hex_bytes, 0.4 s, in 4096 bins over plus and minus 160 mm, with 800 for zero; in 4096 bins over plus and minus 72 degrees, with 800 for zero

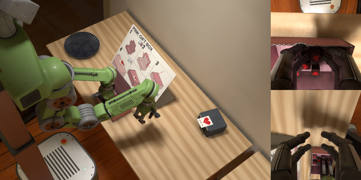R 122 1401 778, 0 100 0, -76 0 -65, 26, tips 18 -21 147, 18 21 147, -18 21 147, -18 -21 147. L -83 1525 934, -4 100 -2, -56 0 83, 20, tips 18 18 146, 18 -18 146, -18 -19 147, -18 19 147. Base. Camera 1547, 4 83 56, 100 -5 0

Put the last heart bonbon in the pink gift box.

800800800800800800CBB800800800800800800800800800800800800800800800800800800BF680084C7FB8007B77FF800793809800862807800800800
